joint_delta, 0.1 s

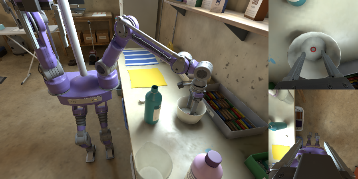R joints -33 17 36 -4 83 33, 349 30 436, 0 0 -100, 0 -100 0, 80. L joints 48 31 106 6 85 28, 359 609 51, 0 0 -100, -97 23 0, 55. Torso joints 285. Camera 842 224 596, -79 13 -61, 16 99 0

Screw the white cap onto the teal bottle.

R500499500500500500500 L501496491500500504500
